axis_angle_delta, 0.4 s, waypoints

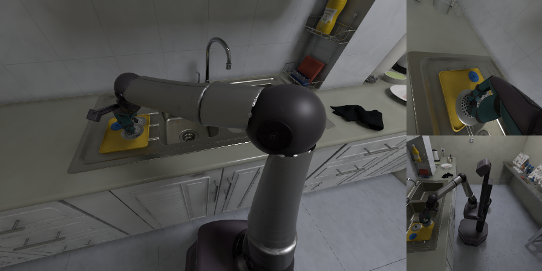R 413 450 922, 0 0 -100, 61 79 0, 9, tips 15 34 124, 24 55 126, 6 60 125, -10 41 57, -21 40 52. Base. Head 2 48. Camera 20 158 1335, 67 2 -74, 4 -100 0

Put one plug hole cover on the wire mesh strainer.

position: -0.2 -0.4 0.8; rotation: -0.78 0.63 -0.03 0.2; gripper: 0.0; thumb: 0.1 1.0 -0.3; index: -0.1 -0.4 -0.1; middle: 0.0 -0.5 -0.2; ring: 0.0 0.2 -0.1; little: 0.0 0.0 0.0
base: 0.0 0.0 0.0
